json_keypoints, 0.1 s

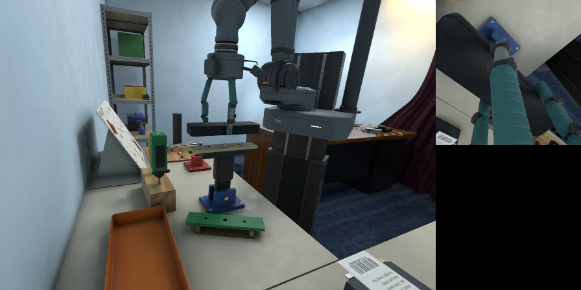R 403 -103 1044, 0 0 -100, -51 -86 0, 81. Base. Camera 908 242 1169, -78 -55 -28, -59 81 5
{"arm": {"points": [403.4, -102.7, 1164.1, 428.8, -59.2, 1044.1, 377.1, -146.0, 1044.2]}, "base": [0.0, 0.0, 0.000]}

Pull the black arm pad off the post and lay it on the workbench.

{"arm": {"points": [380.7, -135.6, 1160.1, 403.8, -95.7, 1040.1, 356.2, -175.1, 1040.2]}, "base": [-0.1, 0.0, 0.000]}
